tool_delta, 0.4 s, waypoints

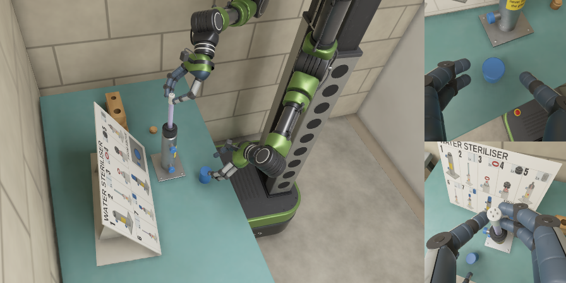R -16 822 817, -57 67 -48, -64 0 77, 11, tips 0 -16 145, 12 12 146, -12 13 146. L 142 1076 764, -67 73 10, 14 -1 99, 64, tips 0 41 145, 12 -40 146, -12 -40 147. Camera 1174, 9 78 62, 99 -12 0

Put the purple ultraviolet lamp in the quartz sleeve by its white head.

R441499552500500500489t500508497i500492497m500492497 L500500500500500500501t500499500i500500500m500500500
